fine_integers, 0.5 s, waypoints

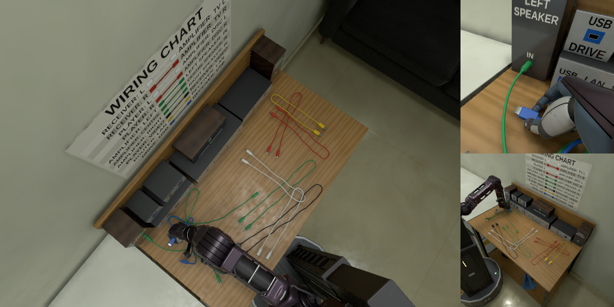R 304 -562 13, 48 14 -87, 27 -96 0, 4, tips 14 29 104, 13 54 106, 5 37 57, -8 35 51, -18 34 46. Base. Camera 81 -462 1240, -15 -19 -97, -79 62 0
30404,-56249,1296,-29380,-4102,-7891,377,1434,2898,10440,1291,5414,10591,538,3655,5730,-810,3480,5090,-1822,3394,4607,0,0,0

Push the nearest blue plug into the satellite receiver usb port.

30419,-56257,3454,-29409,-4143,-7871,0,1407,3859,10176,1443,4345,10317,543,3756,5360,-805,3583,4702,-1824,3517,4363,0,-5,0
